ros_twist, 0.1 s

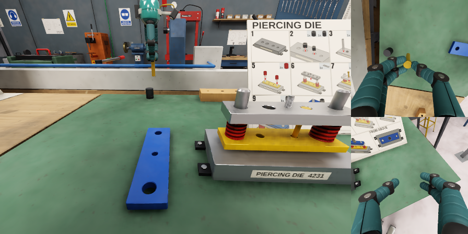R 571 -247 974, 67 27 -69, 37 -93 -1, 44, tips 0 -31 146, 12 30 147, -12 30 147. L 476 487 1022, -1 1 -100, -60 -80 0, 7, tips 0 11 145, 12 -15 146, -12 -12 146. Base. Head 46 26. Camera 172 66 1052, 63 65 -44, 72 -70 0

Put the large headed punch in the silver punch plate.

right_twist: {linear: {x: 0.000, y: 0.000, z: 0.000}, angular: {x: 0.00, y: 0.00, z: 0.00}}
right_gripper: {position: 0.044}
right_thumb: {thumb_x: 0.000, thumb_y: 0.000, thumb_z: 0.000}
right_index: {index_x: 0.000, index_y: 0.000, index_z: 0.000}
right_middle: {middle_x: 0.000, middle_y: 0.000, middle_z: 0.000}
left_twist: {linear: {x: -0.032, y: -0.279, z: 0.041}, angular: {x: -0.02, y: 0.05, z: -0.14}}
left_gripper: {position: 0.000}
left_thumb: {thumb_x: 0.000, thumb_y: 0.000, thumb_z: 0.000}
left_index: {index_x: 0.000, index_y: 0.000, index_z: 0.000}
left_middle: {middle_x: 0.000, middle_y: 0.000, middle_z: 0.000}
cmd_vel: {linear: {x: 0.000, y: 0.000}, angular: {z: 0.00}}
head: {pan: 0.00, tilt: 0.00}
